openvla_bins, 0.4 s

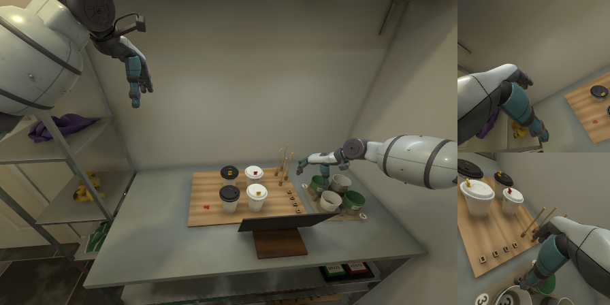R 399 122 867, 0 81 58, -63 -45 63, 109, tips 21 -7 154, 34 123 155, 10 122 155. L -277 -186 577, 0 81 58, 12 58 -81, 119, tips 22 14 152, 30 -130 154, 6 -130 154. Base. Camera 748, 0 -81 -58

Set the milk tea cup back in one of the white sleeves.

58 137 101 128 126 125 235 128 128 128 128 128 128 128 128 128 128 128 128 128 128 128 255 128 128 128 128 128 128 128 128 128 128 128 128
